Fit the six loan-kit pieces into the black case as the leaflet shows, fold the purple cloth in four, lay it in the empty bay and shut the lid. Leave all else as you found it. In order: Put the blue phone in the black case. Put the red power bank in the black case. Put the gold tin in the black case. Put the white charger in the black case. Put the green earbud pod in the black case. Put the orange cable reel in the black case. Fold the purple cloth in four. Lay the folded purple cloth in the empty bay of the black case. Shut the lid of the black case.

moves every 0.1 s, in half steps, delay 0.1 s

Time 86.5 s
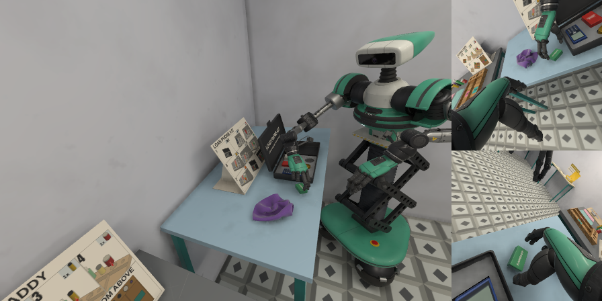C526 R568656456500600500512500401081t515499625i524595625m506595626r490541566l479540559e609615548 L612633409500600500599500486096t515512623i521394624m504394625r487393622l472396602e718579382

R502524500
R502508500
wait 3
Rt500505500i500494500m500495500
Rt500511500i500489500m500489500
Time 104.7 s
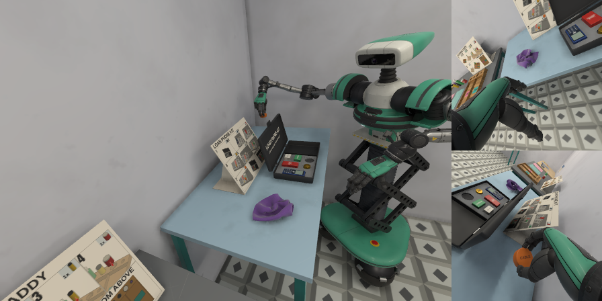C526 R552602595500600500453500412039t515518624i524572625m506573625r490543556l478542551e635589623 L612633409500600500599500486096t515512623i521394624m504394625r487393622l472396602e718579382

R540404426t501519496i499492498m500490497
R551432407t501516497i499493499m500491498e493490496
R558458393t501518496m500490497e502494501
R563482388t501520496i499491499m500489497
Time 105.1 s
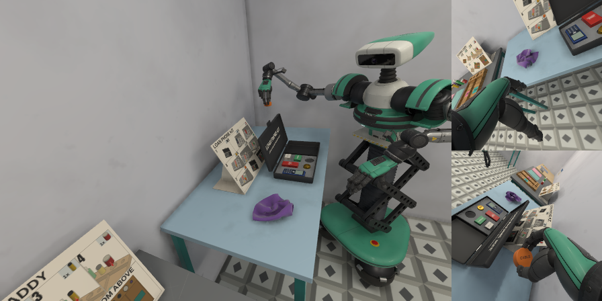C526 R560583581500600500453500411039t515518624i524572625m506573625r490543556l478542551e630587620 L612633409500600500599500486096t515512623i521394624m504394625r487393622l472396602e718579382

R564494383t501521496i499491498
R563500381t501520496
R563500381t501519496
R565502381t501518497i499492499m500490497
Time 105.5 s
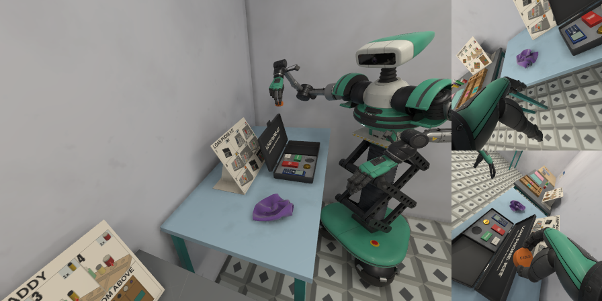C526 R573580558500600501453501412039t515518624i524572625m506573625r490543556l478542551e629588619 L613633409500600500599500486096t515512623i521394624m504394625r487393622l472396602e718579382

R566504383t501517497
R564516385i499493498
R560534391t501516497
R553564405t501515497i499494498m500491497
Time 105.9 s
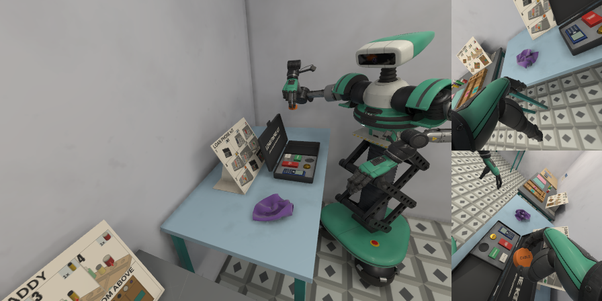C526 R586582535500600501453501412039t515518624i524571626m506573625r490543556l478542551e621591612 L613633409500600499599500486096t515512623i521394624m504394625r487393622l472396602e718579382

R543590424t501517497
R534612444t501519496i499492499m500490497
R523622461t501520496m500489497
R516628473t501521496
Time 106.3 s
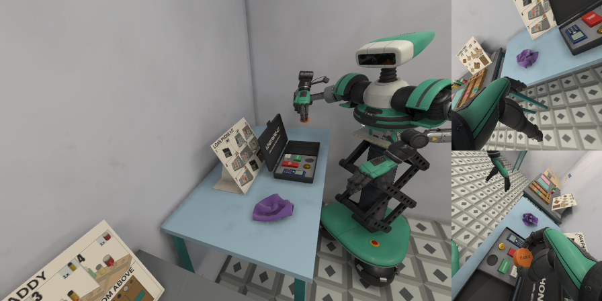C526 R595599518501600501453501412039t515518624i524571625m506573625r490543556l478542551e619598608 L612633408500600500599500486096t515512623i521394624m504394625r487393622l472396602e718579382

R512630481498500500500t501519496
R511632485t501518496m500490497
R510632489t501517497i498493498e539520523
R508626492t501516497e533522517
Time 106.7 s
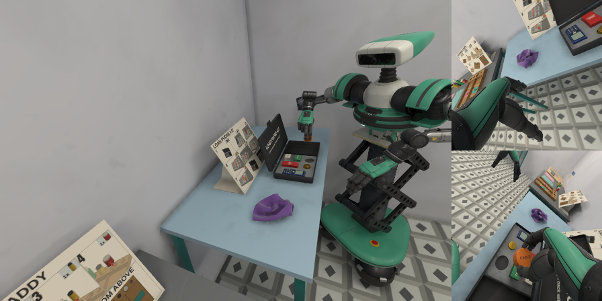C526 R597625513501600500453501412039t515518624i524571625m506573625r490543556l478542551e627605612 L612633409500600500599500486096t515512623i521394624m504394625r487393622l472396602e718579382

R505614495m500491497
R501588498t501517497m500490497
R500558500t502519496i499492499
R500530500
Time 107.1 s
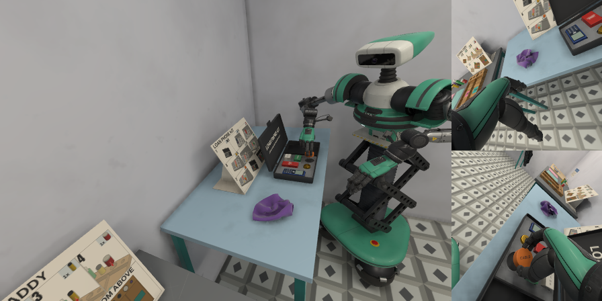C526 R599648511501600500453501412039t515518624i523571625m507573625r490543556l478542551e632610614 L612633409500600500599500486096t515512623i521394624m504394625r487393622l472396602e718579382

Rt501514498i499495499m500492498
Rt501513498
hold
hold
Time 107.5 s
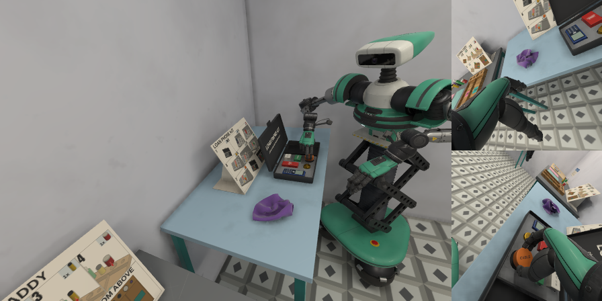C526 R599652511500600500453500412040t515518624i523572625m507573625r490543556l478542551e633611614 L612633409500600500599500486096t515512623i521394624m504394625r487393622l472396602e718579382

hold
hold
R502506501
R502512501
R502516501
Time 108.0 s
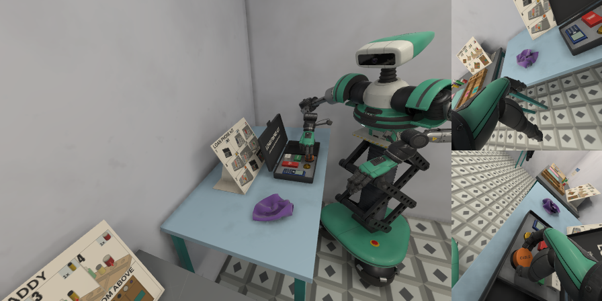C526 R599652512501600500453500412040t515518624i523572625m507573625r490543556l478542551e633611614 L612633409500600500599500486096t515512623i521394624m504394625r487393622l472396602e718579382

R500514500
R500514500
R500512500t500514498
hold
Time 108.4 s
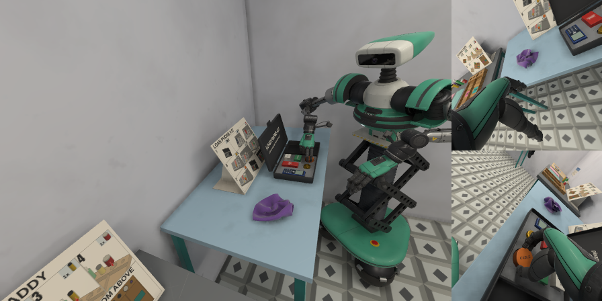C526 R599656512501600500453501412040t515518624i523572625m507573625r490543556l478542551e634612614 L612633409500600500599500486096t515512623i521394624m504394625r487393622l472396602e718579382

R502502500
Rt500515497i500494499
Ri500495499
Rt501516497i499494499m500491497
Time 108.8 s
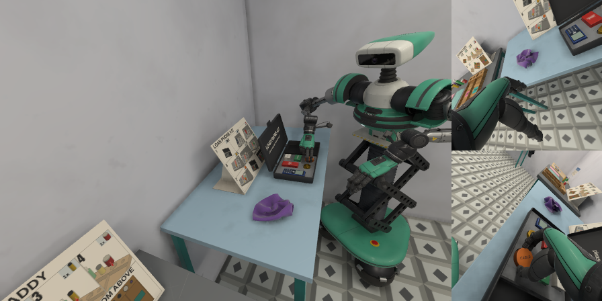C526 R599656512500600500453500412039t515518624i524572625m507573625r490543556l478542551e634612614 L613633409500600500599500486096t515512623i521394624m504394625r487393622l472396602e718579382

Rt501518497i499493499m500490497
Rt501521496i499491499m500489497
Ri499491498
Rt501516497i499494499m500491498
Rt500505499i499498499m500497499
Rt500499500i500501500m500501500
Rt500499500i500501500m500501500
Rt500498500i500502500m500502500
Rt500498500i500503500m500502500
Rt500495500i500507500m500506500r500499501l500499501
Rt500493500i500510500m500508500r500498504
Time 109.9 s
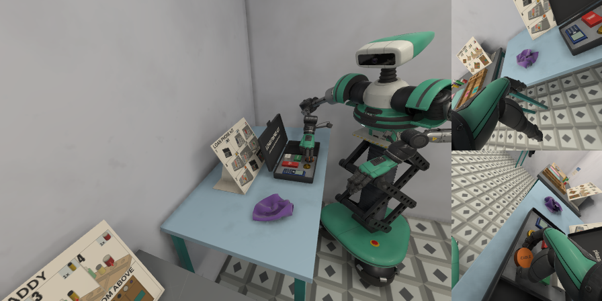C526 R599656512501600500453501412045t515515624i524574625m507576625r490543556l478542551e634612614 L612633409500600500599500486096t515512623i521394624m504394625r487393622l472396602e718579382

Rt500495500l500498505
Rr500499507l500499504
Rl501498504
Rr500500504l501499503
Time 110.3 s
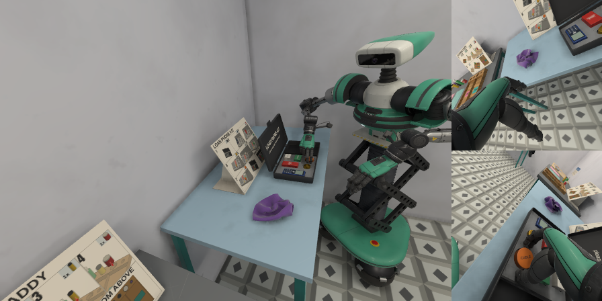C526 R599656512500600500453500412059t515509624i524584625m507584625r490541561l478540555e634612614 L612633409500600500599500486096t515512623i521394624m504394625r487393622l472396602e718579382

R500496500r500500502 L499500502
R500484500r500500502l500500502 L495498512500502500500
R497470503 L488498528500506500500
R484452512500506500500l500500501 L478498551500512500500
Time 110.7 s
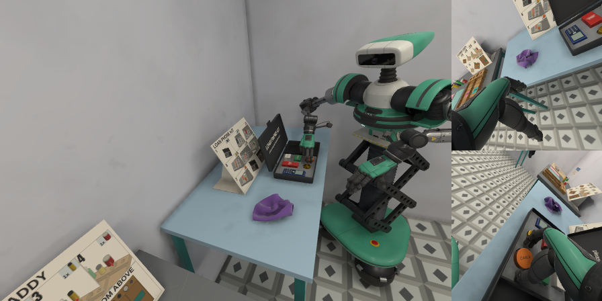C526 R599655512500600500453500412060t515509624i524584625m507584625r490540565l479539558e634612614 L612633409500600500599500485096t515512623i521394624m504394625r487393622l472396602e717580382

R471440524500514500500 L466498570500518500500
R453436544500530500500 L456496589500520500500
R442440564500546500500 L453494600500522500500
R447448571500554500500 L452494605500524500500
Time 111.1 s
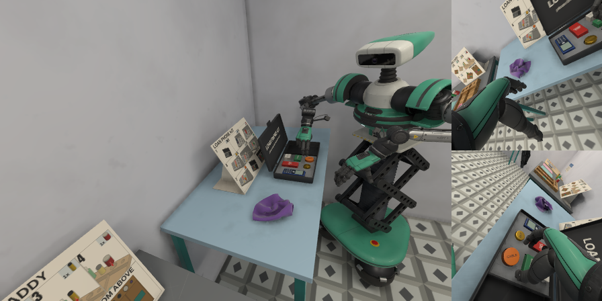C526 R594644516500600500444500417060t515509624i524584625m507584625r490540566l478539559e633606617 L606632422500600500597500475096t515512623i521394624m504394625r487393622l472396602e706586381

R460456565500552500500 L451494603500524500500e403536516
R477466549500542500500 L456494595502522500500
R488476534502528500500 L460494582502520500500
R496490517502514500500 L472498561500514502500
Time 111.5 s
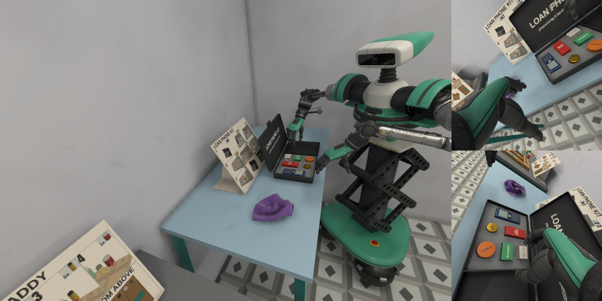C526 R585634529500600499419499441060t515509624i524584625m507584625r490540566l478539559e637595623 L596631443501600500591499459096t515512623i521394624m504394625r487393622l472396602e686594384

R499496506 L481498542500510502500
L493498520
hold
hold
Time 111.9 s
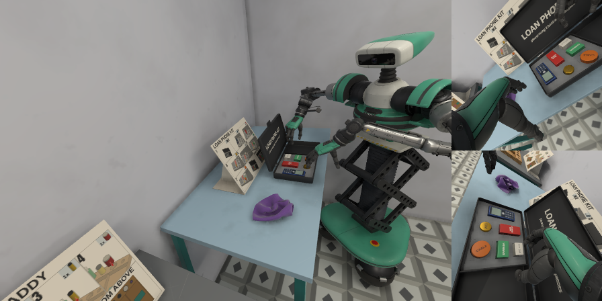C526 R585633531500600500416500446060t515509624i524584625m507584625r490540566l478539559e637594623 L591631452500600500588500452096t515512623i521394624m504394625r487393622l472396602e677597387

hold
L500500500
B500501499
B501506496
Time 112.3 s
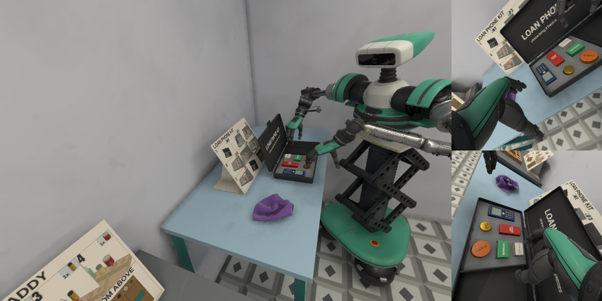C526 R585633531500600500416500446060t515509624i524584625m507584625r490540566l478539559e637594623 L591631452500600500588500452096t515512623i521394624m504394625r487393622l472396602e677597387

B503513492
B505520487
B507527482
B509534476
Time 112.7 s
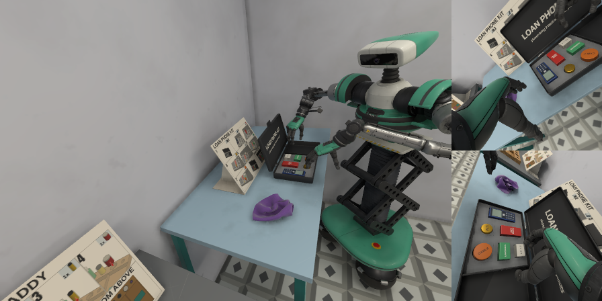C526 R586633529500600500414500449060t515509624i524584625m507584625r490540566l478539559e640594620 L590631450500600500586500450096t515512623i521394624m504394625r487393622l472396602e675597383

B511541472
B512546468
B514551464
B515556461
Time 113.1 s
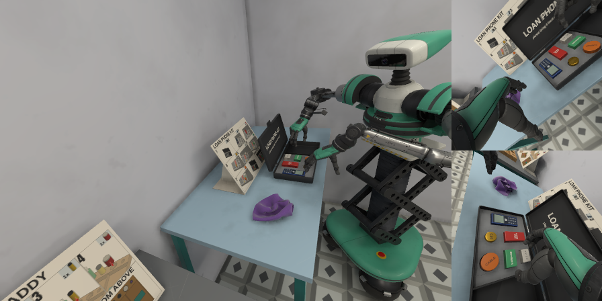C526 R588633520500600500410500456060t515509624i524584625m507584625r490540566l478539559e649594608 L586631441500600500582500443096t515512623i521394624m504394625r487393622l472396602e665597369

B517562458
B518565455
B519568452
B519571451
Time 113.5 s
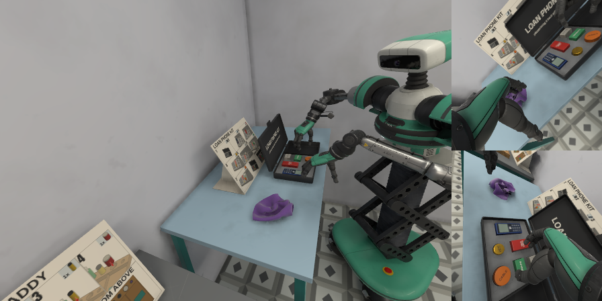C526 R590633507500600500406500467060t515509624i524584625m507584625r490540566l478539559e661594588 L578631429500600500574500433096t515512623i521394624m504394625r487393622l472396602e649597348

B520573449
B521574448
B522575448
B521575449
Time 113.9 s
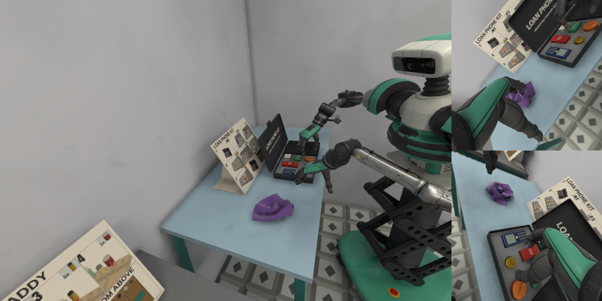C526 R590633492500600500402500481060t515509624i524584625m507584625r490540566l478539559e672594562 L568631416500600500564500423096t515512623i521394624m504394625r487393622l472396602e626597327

B521574449
B520572450
B520570451
B518567453
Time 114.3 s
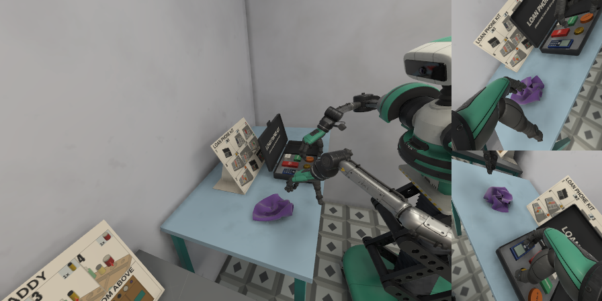C526 R588633477500600500400500495060t515509624i524584625m507584625r490540566l478539559e679594534 L555631405500600500552500415096t515512623i521394624m504394625r487393622l472396602e600597308

B518564455
B516560459
B515555462
B513550465
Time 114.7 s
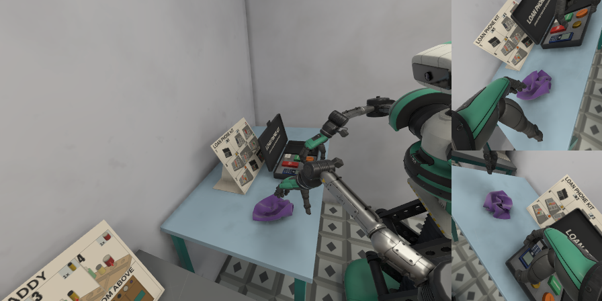C526 R585633464500600500400500508060t515509624i524584625m507584625r490540566l478539559e682594509 L543631397500600500541500409096t515512623i521394624m504394625r487393622l472396602e575597295

B512545469
B510539474
B508532478
B506525482
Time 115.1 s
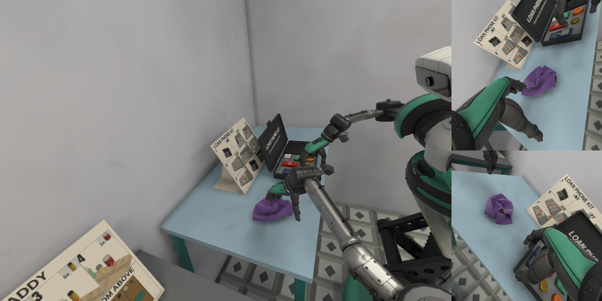C526 R581633456500600500401500516060t515509624i524584625m507584625r490540566l478539559e682594491 L534631392500600500534500406096t515512623i521394624m504394625r487393622l472396602e556597287

B504518487
B503511493
hold
hold
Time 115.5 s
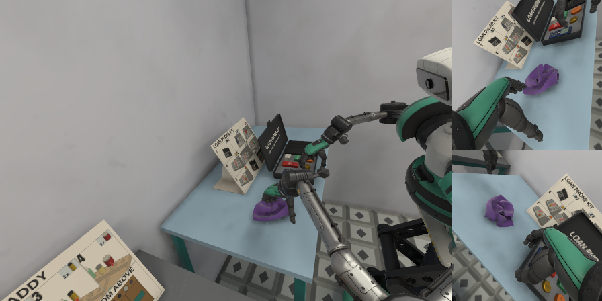C526 R580633453500600500402500519060t515509624i524584625m507584625r490540566l478539559e682594483 L531631391500600500530500405096t515512623i521394624m504394625r487393622l472396602e548597285

hold
hold
hold
hold
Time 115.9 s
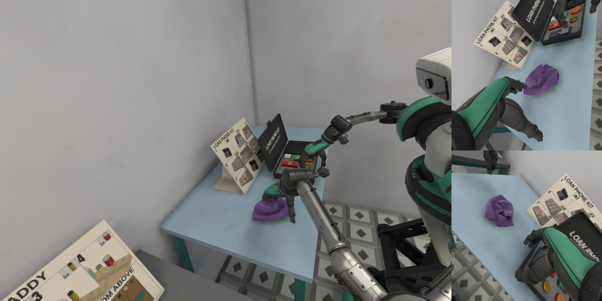C526 R580633453500600500402500519060t515509624i524584625m507584625r490540566l478539559e682594483 L531631391500600500530500405096t515512623i521394624m504394625r487393622l472396602e548597285

hold
hold
hold
Lr500504501
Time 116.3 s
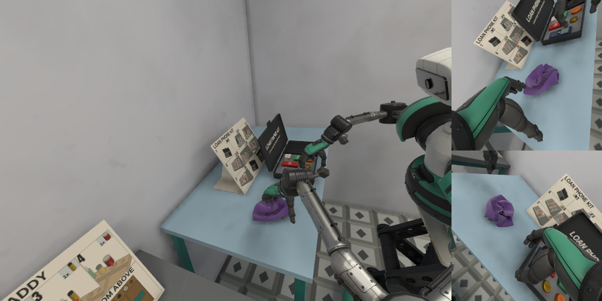C526 R580633453500600500402500519060t515509624i524584625m507584625r490540566l478539559e682594483 L531631391500600500530500405096t515512623i521394624m504394625r487393622l472396602e548597285

Li501500500m501500500r500524499l501512505
Li502500500m502500500r501558481l504543504
Li502500500r502559455l507562480
Lr502536451l505549456
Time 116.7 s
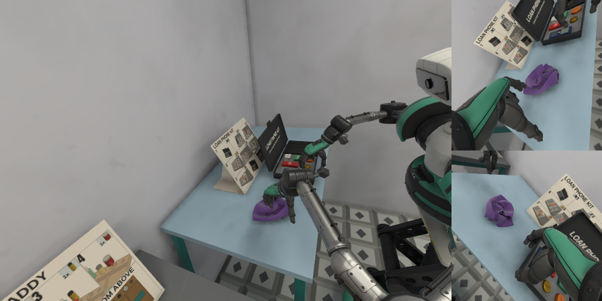C526 R580633453500600500402500519060t515509624i524584625m507584625r490540566l478539559e682594483 L531631391500600500531500405096t515512623i523395624m505394625r488439612l474427609e548597285

Lr501510469l503521458
hold
Lr501500498
L501500504t500496501i500507501m500504500r501499495l500499496
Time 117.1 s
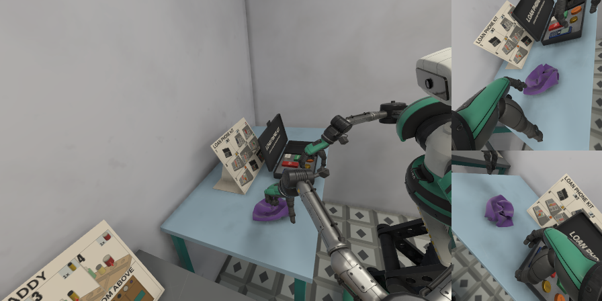C526 R580633453500600500402500519060t515509624i524584625m507584625r490540566l478539559e682594483 L531631391500600500531500405096t515512623i523394624m506394625r490461571l479462563e548597285

L504504517t500491501i500512501m500509500
L507510537t500489501i501514501m500512500
L514518565500502500500t500487500i501512500m500512500
L518522588t500488500i500511500m500512500
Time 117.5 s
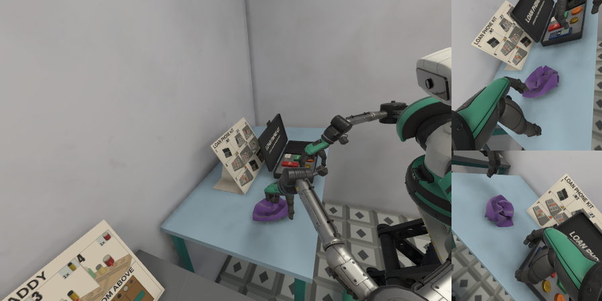C526 R580633453500600500402500519060t515509624i524584625m507584625r490540566l478539559e682594483 L532632396500600500530500405081t515502624i524409626m506404625r490460566l478461559e547598288

L522528608500502500500t500488500i500511500m500512500
L524528616t500487500i500511500m500512500
L525530619500502502500t500488500i500511500m500512500
L524530616502504501500t500490500i500505500m500511500e504510608
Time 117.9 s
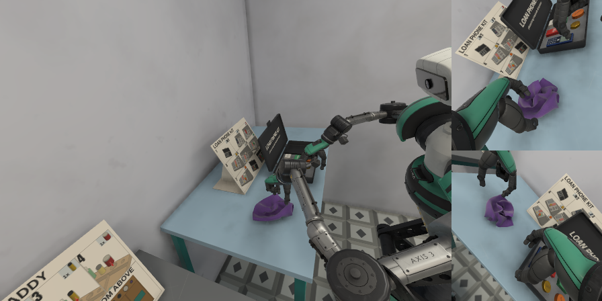C526 R580633453500600500402500519060t515509624i524584625m507584625r490540566l478539559e682594483 L536638418501600499529499404050t515486624i524423626m506420625r490460566l478461559e543603308

L524530607t500498500i500504500m500505500
L521524592t500498500m500503500
L515518568t500500499
L509510543t500492499i499505499m500505499r500500499l501499499
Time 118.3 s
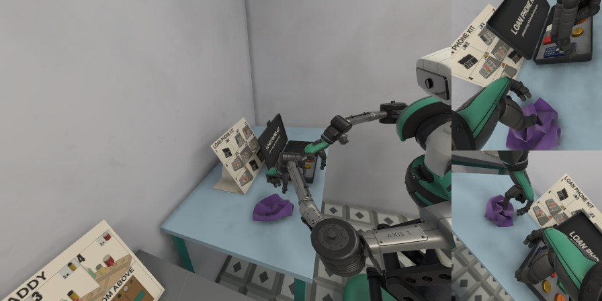C526 R580633453500600500402500519060t515509624i524584625m507584625r490540566l478539559e682594483 L540644438500600499527499404038t515480624i524428626m506428625r490460566l478461559e545605329

L503504520t500498500i500501500m501501500r499500500l501500500
Lt500495499i500502499m500502499
L500498500500502500500t500502500i500498500m500498500r500500501
Li500498500
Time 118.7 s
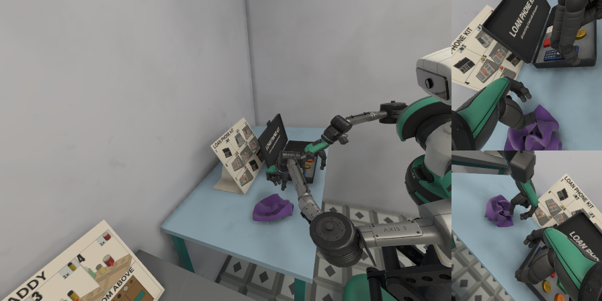C526 R580633453500600500402500519060t515509624i524584625m507584625r490540566l478539559e682594483 L541644442500600500527500404030t515475623i524431625m506431625r490460566l479461559e546605334

Lt500502501
L500500500t500501501
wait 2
L500512500t500498500
L500528500500502500500t500494499i500502500m500502500r500500499l500500499
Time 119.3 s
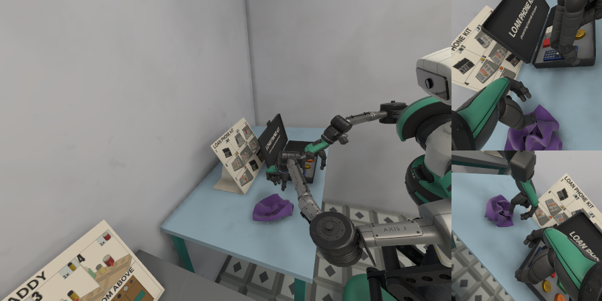C526 R580633453500600500402500519060t515509624i524584625m507584625r490540566l478539559e682594483 L541644443500600500526500404034t515478624i524429625m506429625r490460566l479461559e546605334

L500548502500506500500t500499500i500501500m500501500r499500500l500499500
L500560502500508500500
L500562502500506500500l500500501
L500554500
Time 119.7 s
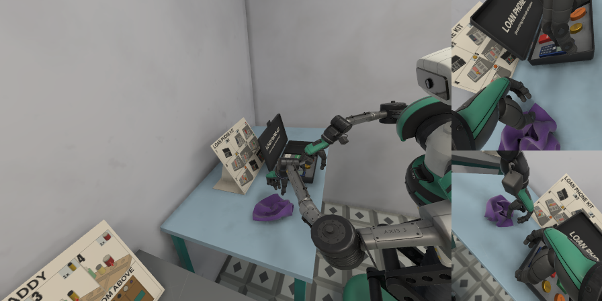C526 R580633453500600500402500519060t515509624i524584625m507584625r490540566l478539559e682594483 L541653443500600500523500403031t515475624i524430625m506430625r490460566l479461559e548608335

L502544500r501500500e504512499
L502534500
L500518498
hold
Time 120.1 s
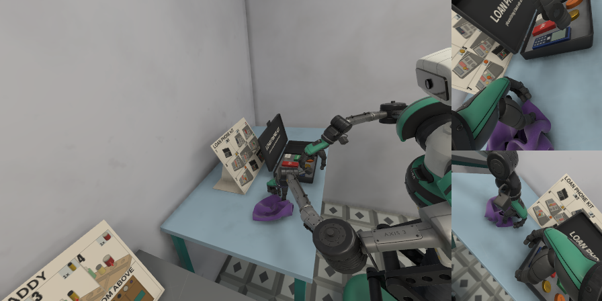C526 R580633453500600500402500519060t515509624i524584625m507584625r490540566l478539559e682594483 L541662443500600500522500402032t515477624i523430625m506430625r490460566l478461560e549611335

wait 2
L500506500t500495500i500504500m500504500
L500504500
Li500504500m500504500
Lt500495500i500504500m500504500
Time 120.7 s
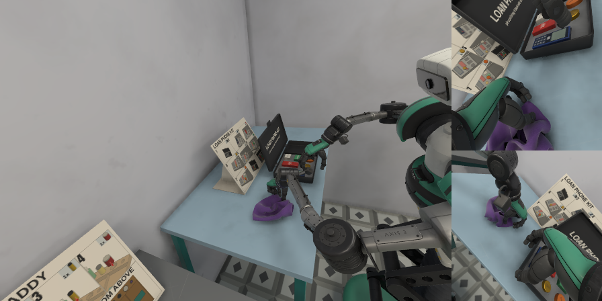C526 R580633453500600500402500519060t515509624i524584625m507584625r490540566l478539559e682594483 L541662443500600500522500402027t515475625i524433625m506433625r490460566l479461560e549611335

Lt500495500i500504500m500504500
Lt500494499i500504500m500504500
Lt500494499i500504500m500504500
Lt500494500i500504500m500504500
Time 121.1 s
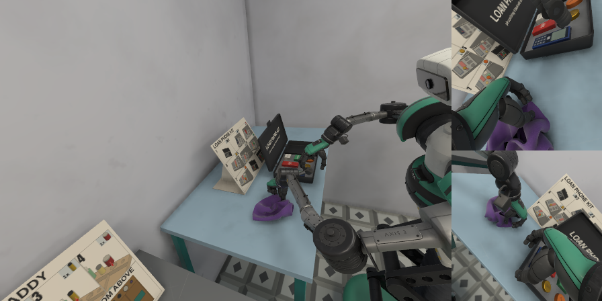C526 R580633453500600500402500519060t515509624i524584625m507584625r490540566l478539559e682594483 L541662443500600500522500402019t515471625i524437625m506437625r490460566l479461560e549611335

Li500505500m500504500
L500504498t500496500i500505500m500504500
L500504498t501495500i500505500m500504500
Lt501494500i500505500m500504500
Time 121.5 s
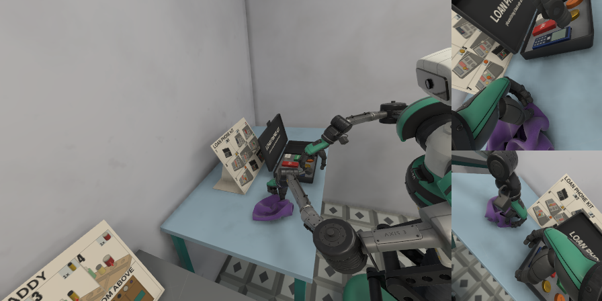C526 R580633453500600500402500519060t515509624i524584625m507584625r490540566l478539559e682594483 L541662443500600500522500402009t514466625i524443625m506442625r490460566l479461560e549611335

Lt500494500i500505500m500504500
Lt500493499i500505500m500505500
Lt500491499i500506499m500505500
L500500500t500494499m500506499
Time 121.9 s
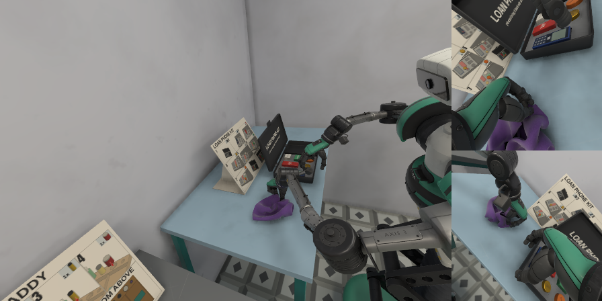C526 R580633453500600500402500519060t515509624i524584625m507584625r490540566l478539559e682594483 L541662443500600500522500402001t515463625i524448626m506446626r490460566l479461560e549611335

L500490498t500493498i499503499m500503498l500500499
L500476498500502500500t500489496i498504498m500506497r500500498l500500498
L500456500t500485495i498506498m499507496r500500497l501500497
L500450500
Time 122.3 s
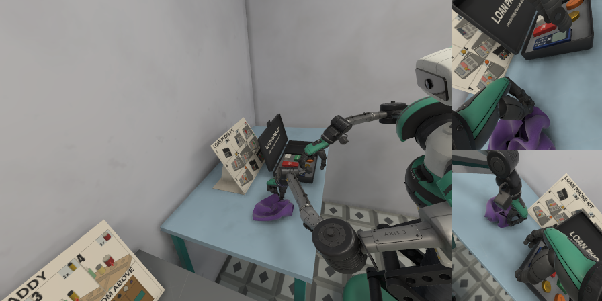C526 R580633453500600500402500519060t515509624i524584625m507584625r490540566l478539559e682594483 L541660443500600500522500402000t516459625i524452625m506447626r490460566l478461559e549611334

L500458500r500500497l501499497
L500474500r500500497
L500486500l500500498
Lr500500497l500500498
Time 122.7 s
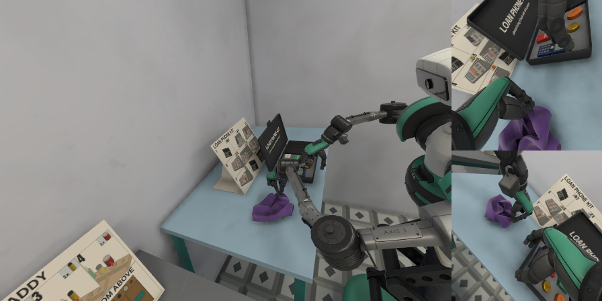C526 R580633453500600500402500519060t515509624i524584625m507584625r490540566l478539559e682594483 L541652443500600500521500402000t515458625i524453625m506447626r491460562l479460555e547608334

Ll500500498
Lr500500497l500499498
Lr499499498l500499498
Lr499499498
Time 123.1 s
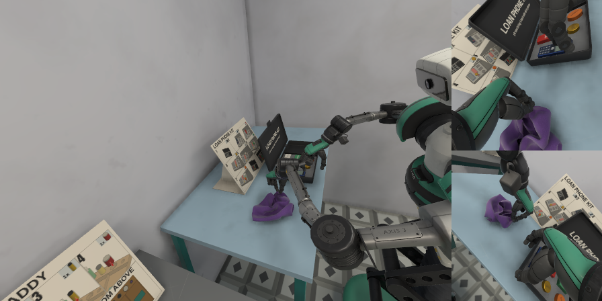C526 R580633453500600500402500519060t515509624i524584625m507584625r490540566l478539559e682594483 L541652443500600500521500402000t515458625i524453625m506447626r490460558l479459552e547608334

Ll500499499
Lr500499499l500499499
hold
Lr500498499
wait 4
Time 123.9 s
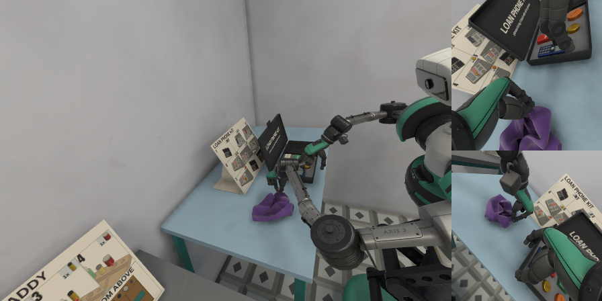C526 R580633453500600500402500519060t515509624i524584625m507584625r490540566l478539559e682594483 L541652443500600500521500402000t515458625i524453625m506447626r490457556l478458551e547608334

hold
hold
hold
hold
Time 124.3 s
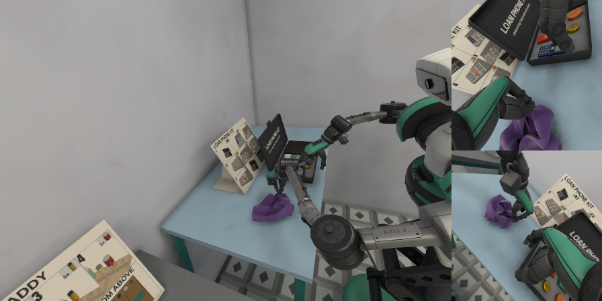C526 R580633453500600500402500519060t515509624i524584625m507584625r490540566l478539559e682594483 L541652443500600500521500402000t515458625i524453625m506447626r490457556l478458551e547608334

R484496504490504502500t500505500i500495500m500495500 L497482495500500502500
R463490507479510505500t500510500 L492462492
R433484514463518509500t500505500i500495500m500495500 L486434485503500505500
R412480518450526514500t500504500i500495500m500495500 L483416480504500507500
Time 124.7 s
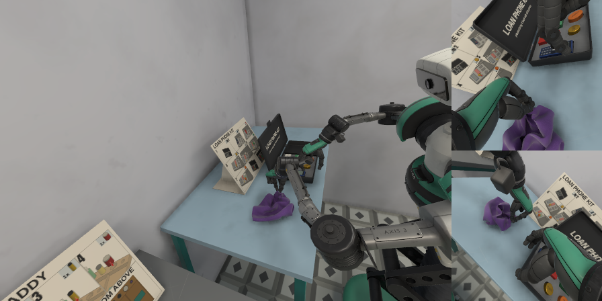C526 R577632453498600493403500522052t515513624i524580625m507580625r490540566l478539559e680596483 L540648442499600500521500402000t515458625i524453625m506447626r490457556l478458551e546606334

R402478520443528520500t501500500i500499500m500499500 L476400471504500509500e479456472
R403478518446528522500t501511499i499495500m500495499r500500499l501501499 L475396467504500507500e481452472
R423482515457524519500t500501500i500498500m500498500r500499500l500500501 L473398465504500507500e482456469
R449488510471516515500t500506499i500496499m500496499r500500499l500500501 L470402462504500507500e487460470
